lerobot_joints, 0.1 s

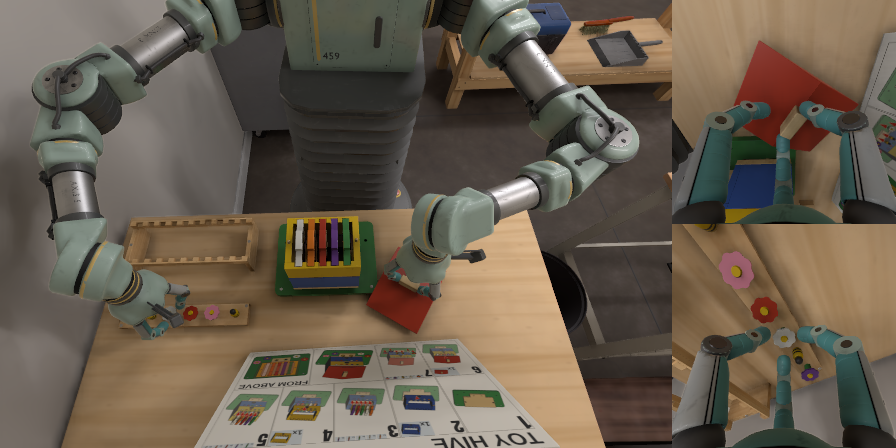R joints 92 39 -104 65 -114 93 -127, 614 -347 55, 3 -4 -100, 57 -82 5, 36, tips 0 -26 147, 23 13 147, -23 13 147. L joints 81 32 -85 97 -134 111 62, 513 147 55, 0 0 -100, 84 54 0, 41, tips 0 29 148, 23 -13 147, -26 -16 148. Torso joints 319. Base. Camera 734 23 705, -46 -6 -89, -7 100 -3
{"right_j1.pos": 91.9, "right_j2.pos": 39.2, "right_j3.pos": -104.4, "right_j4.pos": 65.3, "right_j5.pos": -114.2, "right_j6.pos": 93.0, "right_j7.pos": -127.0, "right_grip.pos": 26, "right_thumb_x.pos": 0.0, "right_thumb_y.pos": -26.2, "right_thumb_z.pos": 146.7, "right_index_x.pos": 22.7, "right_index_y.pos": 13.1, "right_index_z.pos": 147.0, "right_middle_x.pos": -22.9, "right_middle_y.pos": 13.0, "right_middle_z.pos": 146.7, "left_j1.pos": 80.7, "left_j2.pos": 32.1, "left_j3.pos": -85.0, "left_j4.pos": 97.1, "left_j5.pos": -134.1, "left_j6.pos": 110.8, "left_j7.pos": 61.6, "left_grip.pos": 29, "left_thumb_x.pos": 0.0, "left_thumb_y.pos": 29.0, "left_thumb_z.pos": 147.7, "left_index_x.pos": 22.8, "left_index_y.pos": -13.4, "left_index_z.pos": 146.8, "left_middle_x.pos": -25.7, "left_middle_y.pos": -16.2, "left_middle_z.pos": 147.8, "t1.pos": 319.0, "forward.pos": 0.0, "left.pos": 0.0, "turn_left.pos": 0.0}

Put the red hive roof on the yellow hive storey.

{"right_j1.pos": 91.9, "right_j2.pos": 39.2, "right_j3.pos": -104.4, "right_j4.pos": 65.3, "right_j5.pos": -114.2, "right_j6.pos": 93.0, "right_j7.pos": -127.0, "right_grip.pos": 26, "right_thumb_x.pos": 0.0, "right_thumb_y.pos": -26.1, "right_thumb_z.pos": 146.5, "right_index_x.pos": 23.1, "right_index_y.pos": 13.2, "right_index_z.pos": 147.1, "right_middle_x.pos": -22.8, "right_middle_y.pos": 13.1, "right_middle_z.pos": 146.7, "left_j1.pos": 80.7, "left_j2.pos": 32.1, "left_j3.pos": -85.0, "left_j4.pos": 97.2, "left_j5.pos": -134.1, "left_j6.pos": 110.8, "left_j7.pos": 61.6, "left_grip.pos": 24, "left_thumb_x.pos": 0.0, "left_thumb_y.pos": 25.0, "left_thumb_z.pos": 144.6, "left_index_x.pos": 19.8, "left_index_y.pos": -11.4, "left_index_z.pos": 143.8, "left_middle_x.pos": -19.7, "left_middle_y.pos": -10.2, "left_middle_z.pos": 143.8, "t1.pos": 319.0, "forward.pos": 0.0, "left.pos": 0.0, "turn_left.pos": 0.0}
